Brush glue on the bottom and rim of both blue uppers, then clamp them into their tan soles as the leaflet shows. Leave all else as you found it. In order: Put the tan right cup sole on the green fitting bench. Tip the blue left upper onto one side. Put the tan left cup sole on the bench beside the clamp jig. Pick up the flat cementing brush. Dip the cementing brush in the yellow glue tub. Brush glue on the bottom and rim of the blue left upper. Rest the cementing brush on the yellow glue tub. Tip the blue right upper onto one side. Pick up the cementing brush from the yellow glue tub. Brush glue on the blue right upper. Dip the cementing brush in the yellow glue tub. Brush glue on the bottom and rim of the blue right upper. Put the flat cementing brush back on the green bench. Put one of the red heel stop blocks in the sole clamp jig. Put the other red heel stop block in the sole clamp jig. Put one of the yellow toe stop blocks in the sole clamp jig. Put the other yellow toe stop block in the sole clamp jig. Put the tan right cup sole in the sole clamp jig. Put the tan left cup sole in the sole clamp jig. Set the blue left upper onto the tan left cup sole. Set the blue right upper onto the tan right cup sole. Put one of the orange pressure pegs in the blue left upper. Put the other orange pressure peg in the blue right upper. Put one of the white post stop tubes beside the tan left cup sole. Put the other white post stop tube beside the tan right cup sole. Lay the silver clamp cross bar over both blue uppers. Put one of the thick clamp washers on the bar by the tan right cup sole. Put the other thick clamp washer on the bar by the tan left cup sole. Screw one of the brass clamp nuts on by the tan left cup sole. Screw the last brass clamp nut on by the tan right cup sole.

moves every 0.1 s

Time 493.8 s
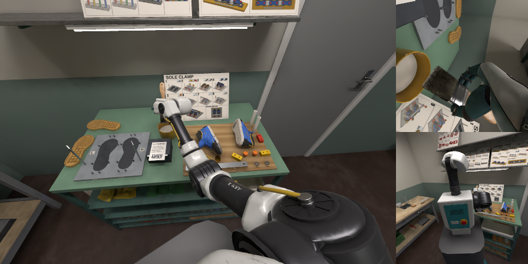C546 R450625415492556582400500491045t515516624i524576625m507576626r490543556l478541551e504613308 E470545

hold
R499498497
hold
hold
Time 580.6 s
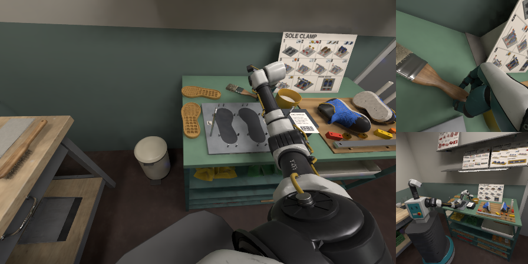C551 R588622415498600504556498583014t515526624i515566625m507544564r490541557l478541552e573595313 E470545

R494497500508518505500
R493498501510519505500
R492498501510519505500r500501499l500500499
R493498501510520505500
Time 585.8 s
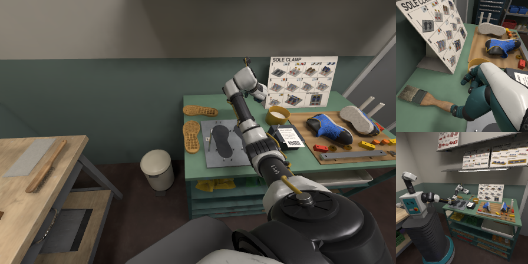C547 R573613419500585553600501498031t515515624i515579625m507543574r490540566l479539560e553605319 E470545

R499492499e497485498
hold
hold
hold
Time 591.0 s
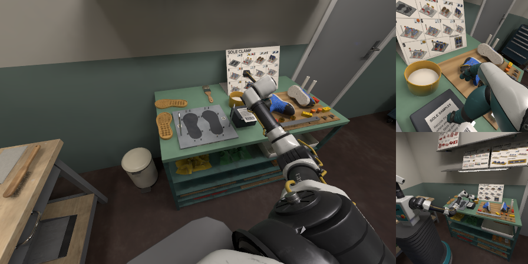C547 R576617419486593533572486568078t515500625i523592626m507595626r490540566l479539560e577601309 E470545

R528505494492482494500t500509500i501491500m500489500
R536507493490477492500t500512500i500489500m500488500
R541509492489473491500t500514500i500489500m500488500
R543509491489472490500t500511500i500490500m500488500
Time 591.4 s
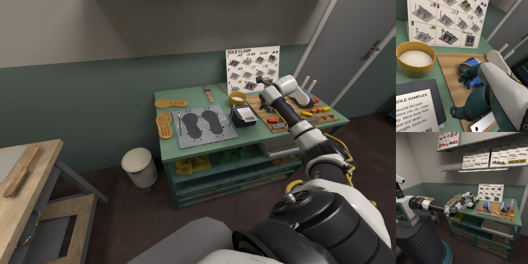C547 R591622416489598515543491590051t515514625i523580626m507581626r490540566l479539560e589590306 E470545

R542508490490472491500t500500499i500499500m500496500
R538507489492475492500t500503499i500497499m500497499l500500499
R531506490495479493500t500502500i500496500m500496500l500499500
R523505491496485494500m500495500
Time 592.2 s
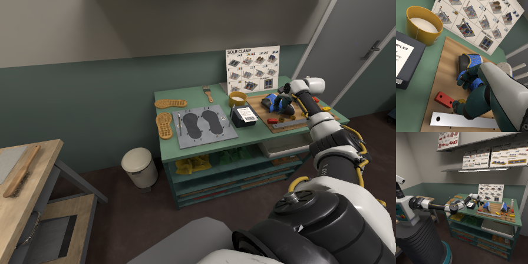C547 R610627411500600500503500600030t515525624i524570625m506570625r490540565l479539559e592581308 E470545

Rt500504500i500497500m500497500r500500499l500501499
Rt500495501i500503501m500503501r500500501l500500501
hold
Ri500503500
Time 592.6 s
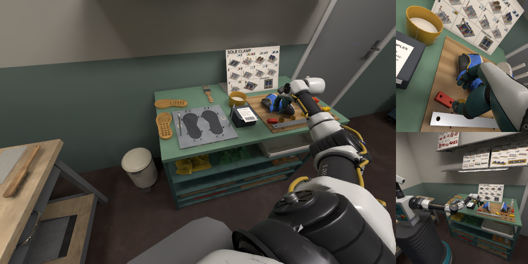C547 R610627411500600500503500600035t515522624i524572626m506572626r490540566l478539559e592581308 E470545

R498498497m500501500
hold
hold
hold
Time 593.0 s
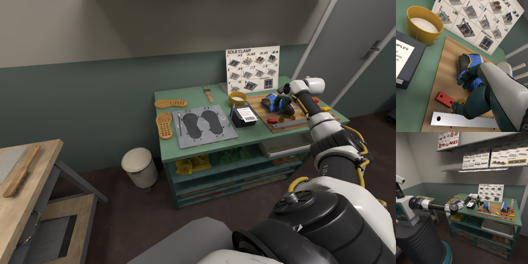C547 R610627411500600500503500600037t515521625i524573625m506573626r490540566l478539559e592581308 E470545

R499511497500501500500
R498524496500502500500
R498532496500502500500
R499530497
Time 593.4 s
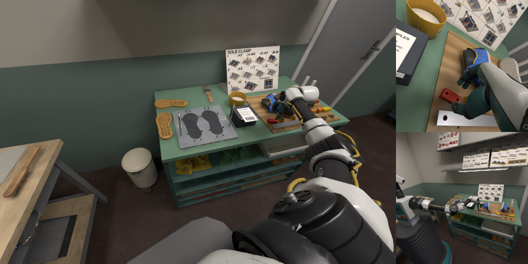C547 R610637411500600500505500600037t515521625i524573625m506573625r490540566l478539559e590585308 E470545

R498528498500501500500
R498523498
R498513498
hold
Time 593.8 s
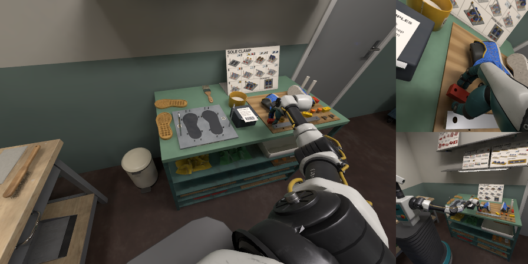C547 R609646411500600500506500600037t515521625i524573625m506573625r490540566l478539559e586590309 E470545

hold
R500497497
hold
hold
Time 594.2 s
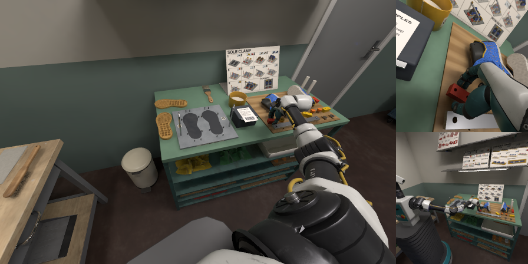C547 R609646411500600500506500600037t515521625i524573625m506573625r490540566l478539559e586590309 E470545

Rt500506500i500495500m500495500
hold
Ri500495500m500494500
Rt500505500i500495500m500494500
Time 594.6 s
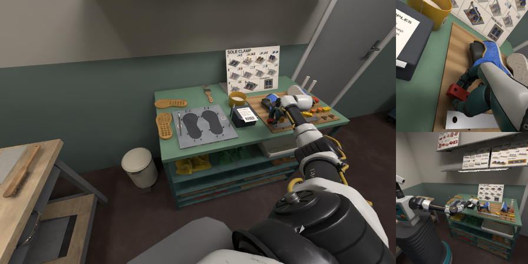C547 R610646411500600500506500600025t516527625i524568625m506567626r490540566l478539559e586590309 E470545

Rt499504500i500495500m500494500
Rt499505500i500495500m500494500
Rt500501500i500499500m500498500
Rt501509497i499497499m500496498r500500499l501500499
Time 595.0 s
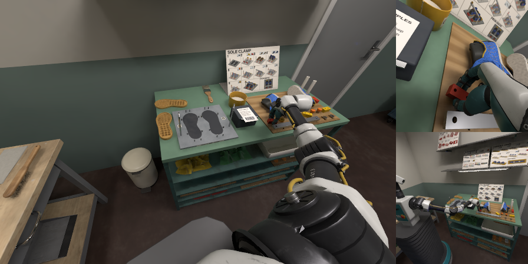C547 R610646411500600500506500600021t515528625i524564626m507564626r490540566l478539559e586590309 E470545

Rt502518494i499493498m499492496r500500497l501500497
Rt502523492i499490497m499489495
Rr500500497
Ri498489496m500488495r500500497l501500498
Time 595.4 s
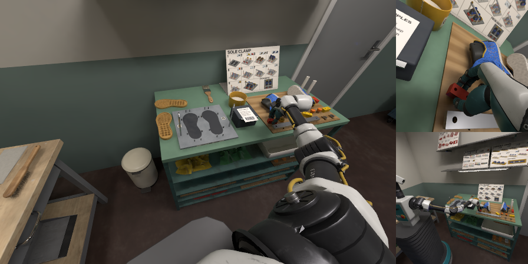C547 R610646411500600500506500600019t516530624i524564625m506564626r490540562l479539557e586590309 E470545

Rl501501498
Rr500500497l501501498
Ri499490497m499489495r500500497l500500498
R498495497
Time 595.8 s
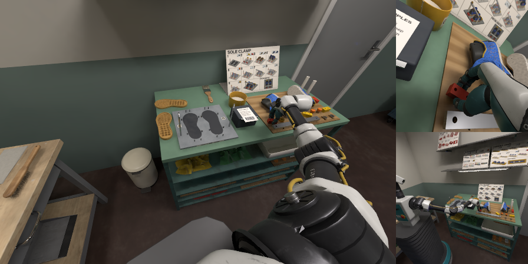C547 R609646411500600500506500600019t516530624i523564625m507563625r490540559l479540554e586590309 E470545

R497483497r500501497l500500498
R494469495498500499500
R483457487492499497500
R469454477486498495500r499501499l500501499
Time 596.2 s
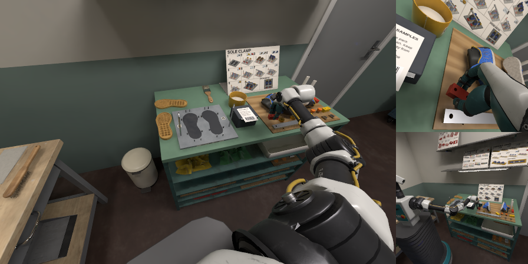C547 R605633407503600492505507600019t516530624i524564625m507563625r491541557l479540552e591586307 E470545

R460457469483499492500
R455464464483499489500
R450475462486499487500r500502499l500501499
R445485462490499486500
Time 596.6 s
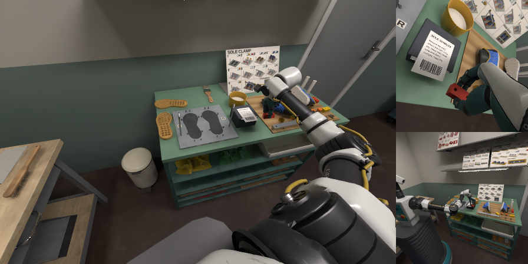C547 R586621393519594473507526596019t516530624i524564625m507563625r490542556l478542551e595582305 E470545

R441497466495498488500
R438505470499497491500
R437510475503497495500
R435512479506496499500
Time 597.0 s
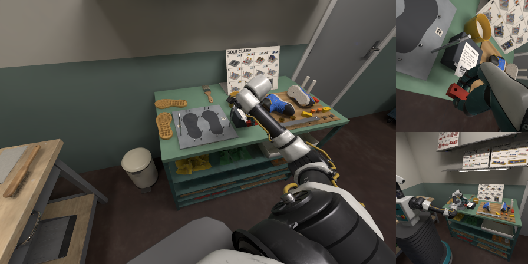C547 R562623381531592475506524597019t516530624i524564625m507563625r490543556l478542551e583600305 E470545

R435511482506496502500
R435510483506496503500
R435509485505495504500
R435509487504494506500
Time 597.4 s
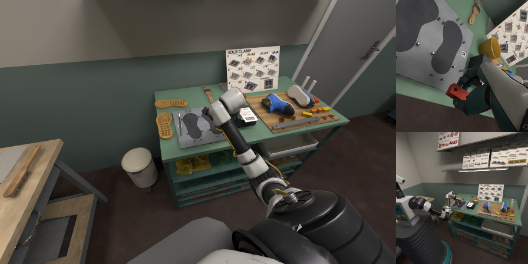C547 R535628376527595485498516599019t516530624i524564625m507563625r490543556l478542551e557620301 E470545

R436509490504491508500
R437510492505489511500
R439509494506489514500
R444509494506489517500
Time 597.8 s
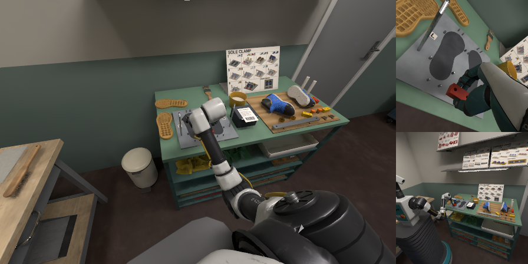C547 R509633374512599495482507598019t516530624i524564625m507563625r490543556l478542551e534629294 E470545

R460511495505492514500
R475512496503495510500
R489508498502498505500
R496502499501499502500
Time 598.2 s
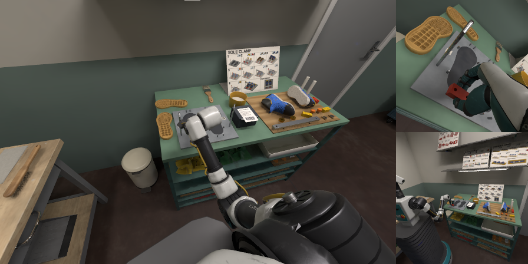C547 R500637373501600500475500597019t516530624i524564625m507563625r490543556l478542551e530631288 E470545

hold
hold
hold
hold
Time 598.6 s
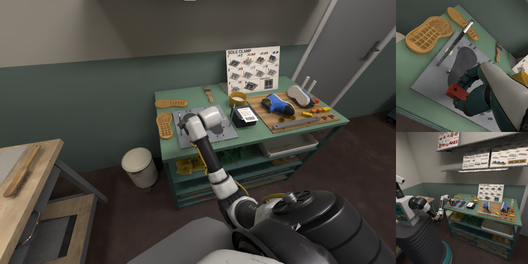C547 R499637373500600500474500597019t516530624i524564625m507563625r490543556l478542551e530631287 E470545

hold
R501499500
hold
hold
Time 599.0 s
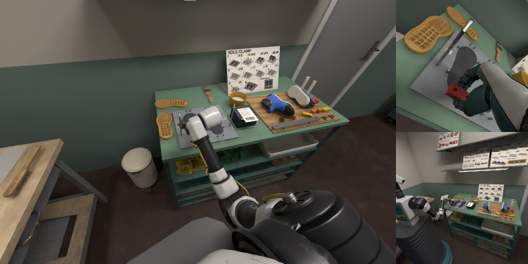C547 R500637373500600500474500597019t516530624i524564625m507563625r490543556l478542551e531631288 E470545

hold
R499499499
R499501499500499500500
R500503499
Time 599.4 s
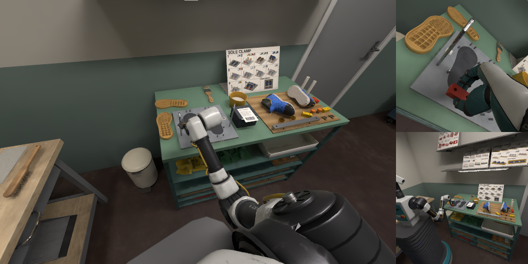C547 R500638373500600500474500596019t516530624i524564625m507563625r490543556l478542551e531631288 E470545

R501503499501498501500
R500503499
R500503499
R500503499
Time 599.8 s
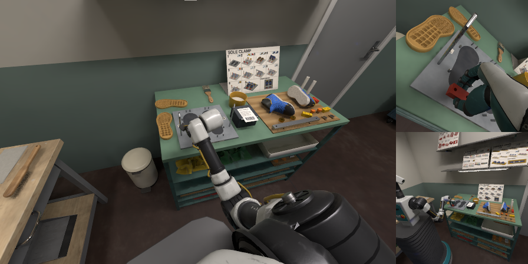C547 R500640373499600500472499596019t516530624i524564625m507563625r490543556l478542551e533632287 E470545

R500504499
R500504499
R499504499
R499503499
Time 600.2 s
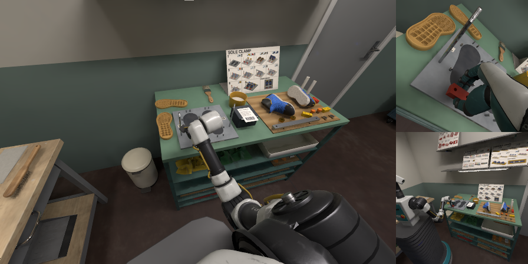C547 R500643374499600500472499596019t516530624i524564625m507563625r490543556l478542551e534632285 E470545

R499503499
R500503499
R500504498
R500502499
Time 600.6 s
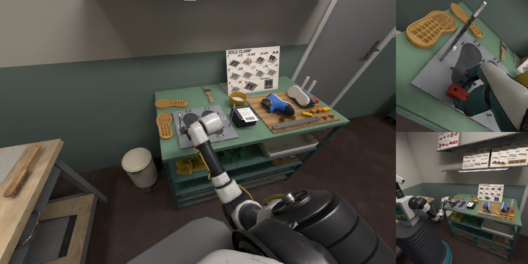C547 R500645373499600500472499596019t516530624i524564625m507563625r490543556l478542551e534633285 E470545

R499500499
hold
hold
hold
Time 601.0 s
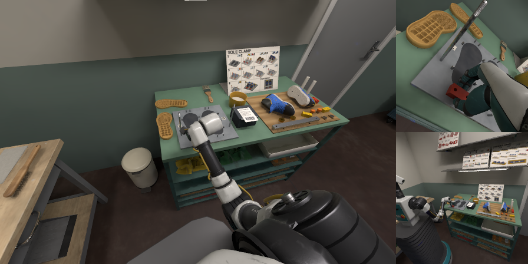C547 R500645374499600501472499596019t516530624i524564625m507563625r490543556l478542551e534633285 E470545

Rt501516495i499492498m499492497
Rt500506499i500497499m500497499
Rt500499500i500501500m500501500
Rt500497500i500503500m500503500
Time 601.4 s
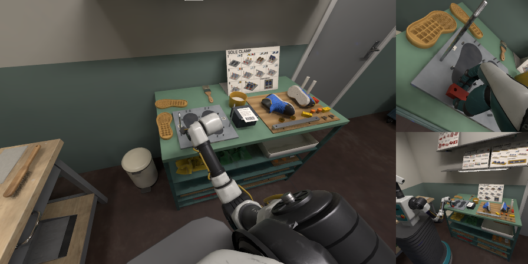C547 R500645374499600501472499596022t515528625i524565625m507564626r490543556l478542551e534633284 E470545

Rt500495500i500505500m500505500
Rt500493500i500508500m500509500r500498504l500498504
Ri500506500m500506500l500499503
Rt500497500i500503500r500498507l501498506
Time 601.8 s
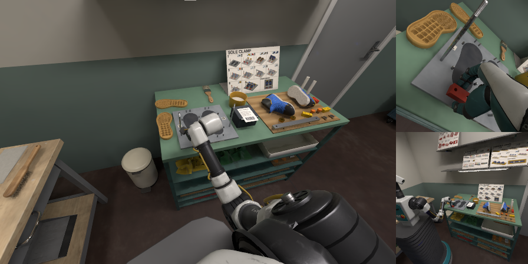C547 R500645374499600500472499596036t515521624i524572625m507572626r490541559l478540554e534633284 E470545

Rr500500504l500500503
Rr500500502l500500503
R500496499r500500502l500500502
R500485499
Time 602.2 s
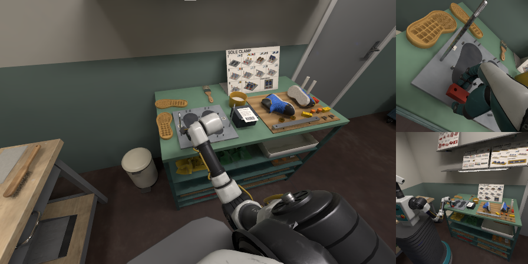C547 R500644373499600500472500596036t515521624i524572625m507572626r490541563l478540558e534633284 E470545

R502474501500499500500r500500502
R514468511500496500500r500500502l501500501
R528468522500494499500
R539469528500493499500
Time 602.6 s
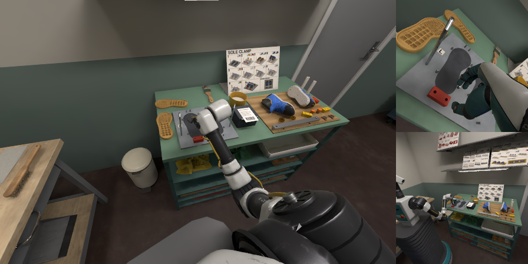C547 R508632380500600500467500594036t515521624i524572625m507572626r490541565l479540559e543628294 E470545

R542471528500493499500r500499501l500499501
R542468527501492500500
R540466525501492500500
R541466521501492500500
